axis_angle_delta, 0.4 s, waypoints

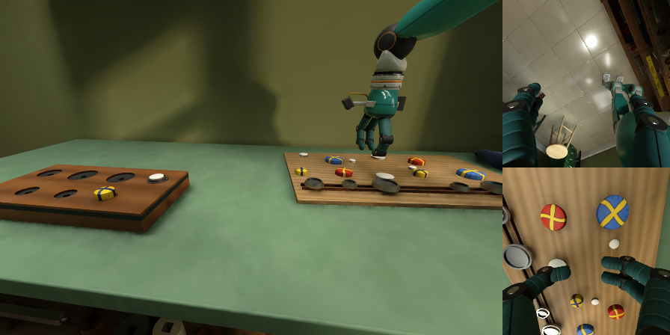R 354 -597 51, 0 0 -100, 66 -75 0, 39, tips 0 -29 129, 12 27 131, -12 28 131. L 271 425 312, 0 1 -100, 12 -99 -1, 126, tips 0 75 145, 12 -74 147, -12 -74 147. Base. Head -40 21. Camera 171 -60 200, 72 -60 -36, -64 -77 0

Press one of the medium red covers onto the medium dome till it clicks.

right position: -6.8 -14.4 -0.8; rotation: -0.96 0.23 0.13 0.2; gripper: 3.9; thumb: 0.0 0.0 0.1; index: 0.0 0.0 0.0; middle: 0.0 0.0 0.0
left position: 0.0 0.0 0.0
